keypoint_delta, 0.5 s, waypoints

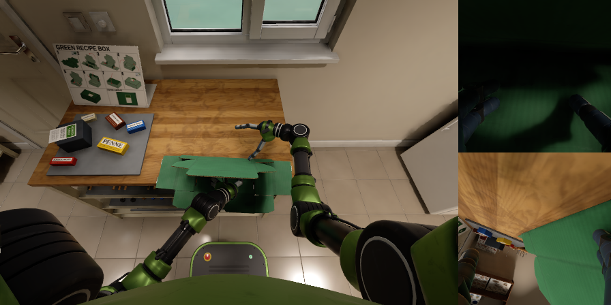R 69 749 490, -82 56 -11, 38 40 -83, 126, tips 0 -75 146, 12 74 147, -12 79 144. L -14 805 348, -3 62 78, 100 7 -3, 80, tips 0 49 146, 12 -48 147, -12 -48 146. Base. Head 0 60. Camera 1647, 0 86 50, 100 0 0

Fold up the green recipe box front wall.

R512518561511524506478452472t500500500i500500500m500497501 L497509500511502496501508498t500500500i500501500m500499502 B500500500 E500500
